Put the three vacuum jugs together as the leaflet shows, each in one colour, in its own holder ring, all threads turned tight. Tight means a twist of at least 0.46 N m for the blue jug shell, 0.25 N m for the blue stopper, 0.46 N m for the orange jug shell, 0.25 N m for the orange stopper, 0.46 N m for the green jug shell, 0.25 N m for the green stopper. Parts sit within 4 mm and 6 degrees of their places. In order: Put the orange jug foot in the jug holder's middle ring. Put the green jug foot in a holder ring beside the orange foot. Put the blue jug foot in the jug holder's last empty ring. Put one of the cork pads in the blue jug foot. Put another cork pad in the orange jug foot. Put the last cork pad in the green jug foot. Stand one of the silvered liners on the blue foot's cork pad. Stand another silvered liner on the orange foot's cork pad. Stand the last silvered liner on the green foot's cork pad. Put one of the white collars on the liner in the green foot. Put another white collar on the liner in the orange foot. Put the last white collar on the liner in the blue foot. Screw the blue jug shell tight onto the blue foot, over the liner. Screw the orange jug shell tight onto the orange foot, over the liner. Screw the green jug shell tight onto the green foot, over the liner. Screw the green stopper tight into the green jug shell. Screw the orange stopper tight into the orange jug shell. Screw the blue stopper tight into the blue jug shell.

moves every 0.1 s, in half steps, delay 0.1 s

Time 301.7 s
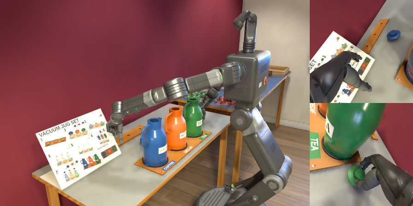C519 R576691696500600500401500484037t515520624i524572625m506572625r490540566l479539560e645597747 L446663575500600500541500409092t515506625i523399625m506400625r490459566l479461559e522585536

Rt500504500i500496500m500496500
Rt500501500i500501500m501500500
Rt501517496i499493498m500493497r500500498l500500499
Rt503532489i498486496m499486494r500500497l500500497
Rt504542482i498479493m499480491l501500497
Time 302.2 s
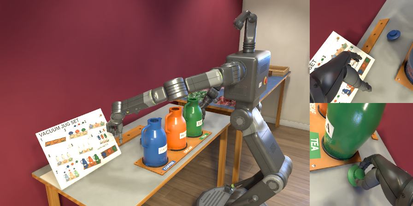C519 R576691696500600500401500484031t516524624i524569625m506569625r490540565l479539559e645597747 L446663575500600500541500409092t515506625i523399625m506400625r490459566l479461559e523585536

Rt504540483r500500497
Rt504540482i497478493m499479491r500500497l501501498
Rl501500498
Rr500500497l500500498
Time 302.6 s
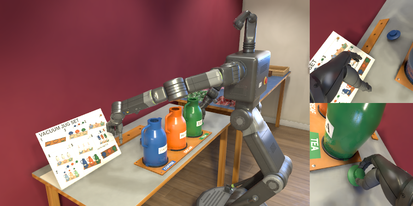C519 R576691696500600500401500484029t515525624i524569625m506569625r490540561l479540556e645597747 L446663575500600500541500409092t515506625i523399625m506400625r490459566l479461559e523585536

Rl500500498
hold
R502496502r500501497l500501498
R502482502
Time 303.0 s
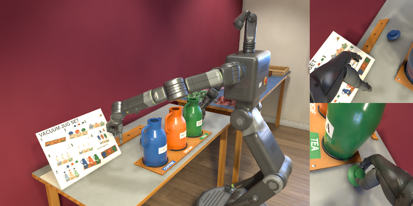C519 R576691696500600500401500484029t516526624i523569625m505569625r490540559l479540553e645597747 L446663575500600500541500409092t515506625i523399625m506400625r490459566l479461559e523585536

R502464500
R502436500500496500500r499501499l500501499
R502414500500492500500e517444511
R502394500500490500500e529436512
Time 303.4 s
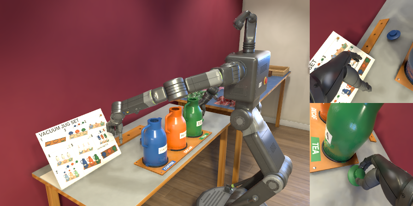C519 R576682696500600500402500482028t516526624i523569625m505569625r490541557l478541552e646592748 L446663575500600500541500409092t515506625i523399625m506400625r490459566l479461559e522585536

R502382500500486500500r500502499l500501499e533426510
R502376500500482500500e534422506
R502376500500480500500e536424500
R502376500500478500500e536436496
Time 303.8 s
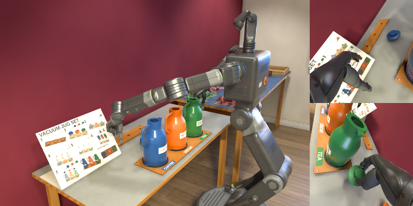C519 R576658696499600500404500472028t516526624i523569625m505569625r490543556l478542551e653577750 L446663575500600500541500409092t515506625i523399625m506400625r490459566l479461559e522585536

R500374498498476498500e532436494
R497376490498476498500t503539482i498477492e519434491
R491376481500476500500e503434488
R480388463500478500500e477440487
